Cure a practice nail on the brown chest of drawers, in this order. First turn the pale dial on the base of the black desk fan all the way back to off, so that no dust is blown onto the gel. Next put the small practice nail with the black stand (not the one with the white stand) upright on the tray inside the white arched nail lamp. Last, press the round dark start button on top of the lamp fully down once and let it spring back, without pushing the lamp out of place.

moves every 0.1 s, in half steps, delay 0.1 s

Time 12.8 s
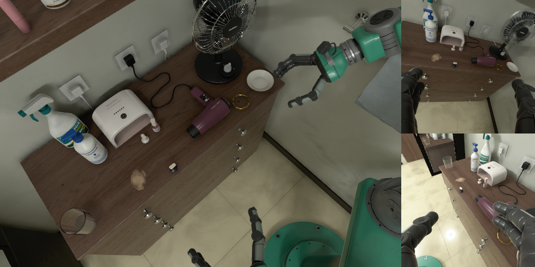C564 R547648356419557488484498599076t500449646i512542647m488542647e625571316 L504644261464550579580474554126t500575645i512426647m488426647e565588158

R468520518510536485500t500509500i500495500m500495500e456500434
R470522518510536485500t500509500i500496500m500496500
R471526521510536487500t500509500
R471528521509538489500t500501500i500497500m500497500
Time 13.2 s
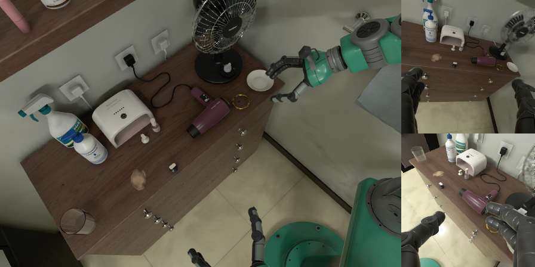C564 R540653361425566511508493599058t500460646i512534647m488534647e616572305 L504644261464550579580474554126t500575645i512426647m488426647e565588158

R471532523511538491500t500509498i500491498m500491498
R471532525511538493500t500504500i500499500m500499500
R472534529511538493500t500507499i500496499m500496499
R474536531511538495500t500501501i500504501m500504501
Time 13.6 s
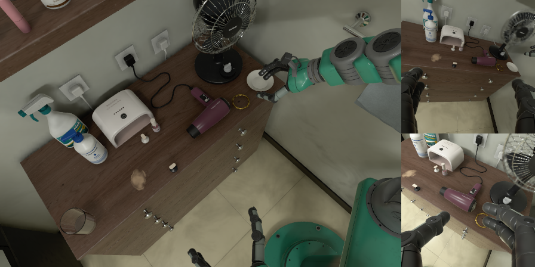C564 R535660367435568534534486593046t500467645i512529646m488529646e608575301 L504644261464550579580474554126t500575645i512426647m488426647e565588158

R479532526510532497500
R486526518508526499500
R488522517506522499500i500501500m500501500e509508558
R488526519506522499500e492514551
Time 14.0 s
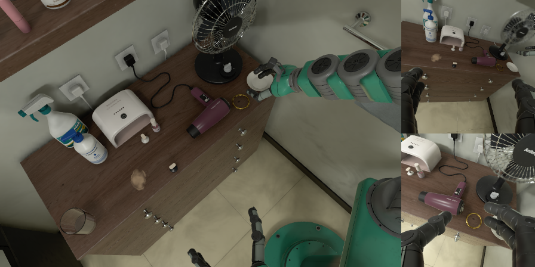C564 R531666372445567549552481584048t500467646i512532647m488532647e606577310 L504644261464550579580474553126t500575645i512426647m488426647e565588158

R483532526508528499500e473526553
R478540534508534501500e453536555
R477544540510538501500
R477544541510538501500
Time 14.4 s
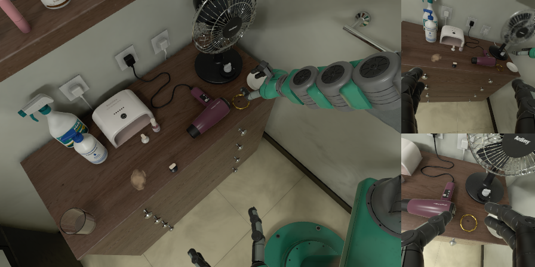C564 R529672378454565560565478573048t500467646i512532647m488532647e601581318 L504644261464550579580474554126t500575645i512426647m488426647e565588158

R477544543510538503500
R477544543510540503500
R476546545510540501500
R476542547510538503500
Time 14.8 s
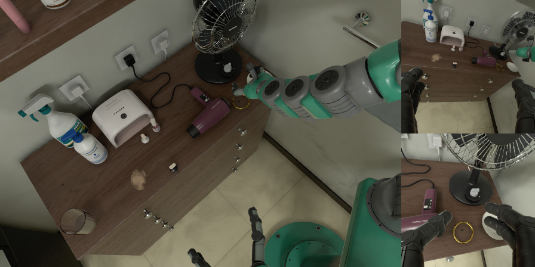C564 R524682388474561575584476548048t500467646i512532647m488532647e580594327 L504644261464550579580474554126t500575645i512426647m488426647e565588158

R476540547510538503500
R474542547510538501500
R474540549512538501500
R474540549512538503500
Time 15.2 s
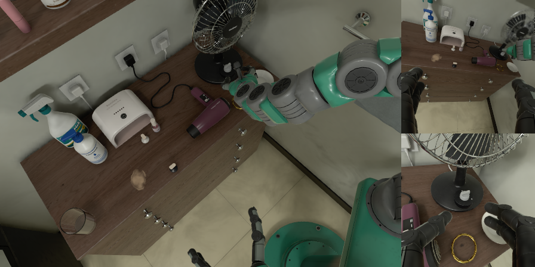C564 R519691399495557582594475522048t500467646i512532647m488532647e561606332 L504644261464550579580474554126t500575645i512426647m488426647e565588158

R474538549510538503500
R474534551510536501500
R474534549510534501500
R474532547510532501500
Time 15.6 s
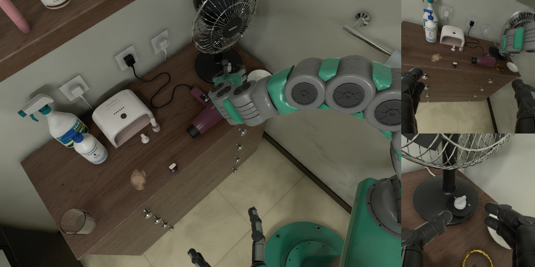C564 R515698410518552583597476494048t500467646i512532647m488532647e543621333 L504644261464550579580474554126t500575645i512426647m488426647e565588158

R479524540508528501500
R482520528508520501500
R488510515
R495502507504502500500
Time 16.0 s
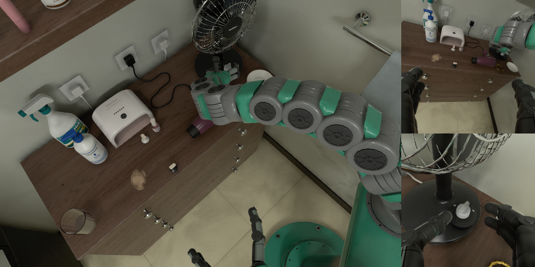C564 R511703417533549581594477475048t500467646i512532647m488532647e531633332 L504644261464550579580474554126t500575645i512426647m488426647e565588158

hold
R498502502
hold
hold
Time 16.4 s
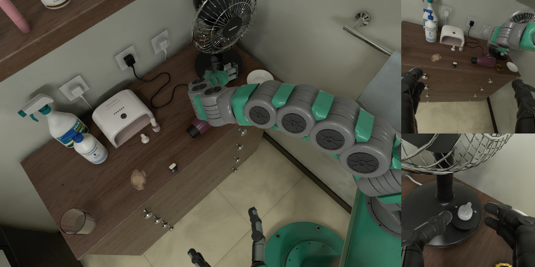C564 R511703417533548581594478475048t500467646i512532647m488532647e531633332 L504644261464550579580474554126t500575645i512426647m488426647e565588158

hold
hold
hold
hold
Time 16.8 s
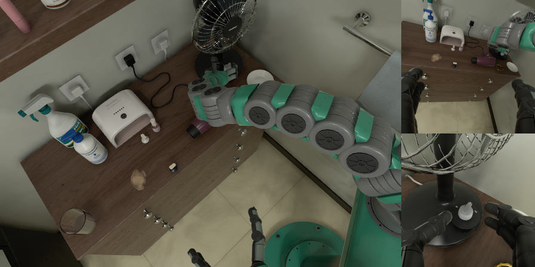C564 R511703417533548581594478475048t500467646i512532647m488532647e531633332 L504644261464550579580474554126t500575645i512426647m488426647e565588158

hold
hold
hold
hold
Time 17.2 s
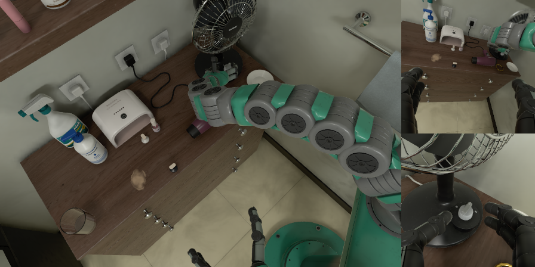C564 R511703417533548581594478475048t500467646i512532647m488532647e531633332 L504644261464550579580474554126t500575645i512426647m488426647e565588158

hold
hold
hold
hold
